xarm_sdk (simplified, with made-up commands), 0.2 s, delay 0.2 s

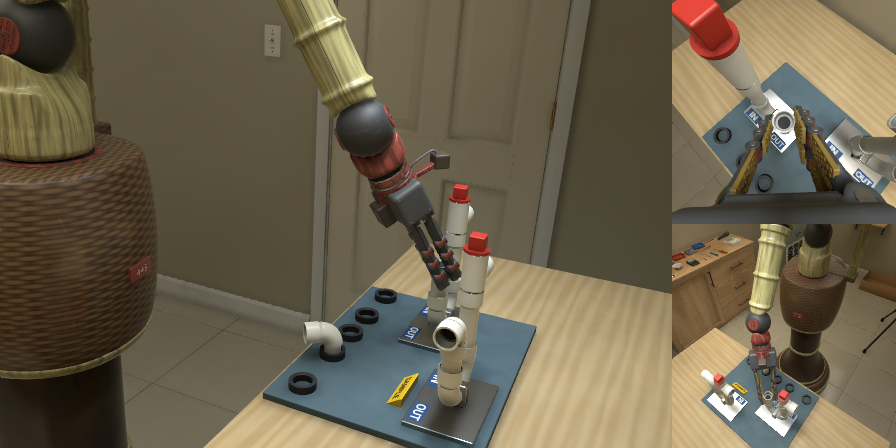R 691 105 146, 42 32 -85, 62 -79 1, 31. Camera 800 -898 585, -26 90 -35, 96 29 4
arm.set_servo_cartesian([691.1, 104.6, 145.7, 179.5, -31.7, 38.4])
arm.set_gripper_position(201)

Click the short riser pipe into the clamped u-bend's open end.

arm.set_servo_cartesian([685.6, 104.4, 114.3, 179.5, -31.4, 38.5])
arm.set_gripper_position(0)
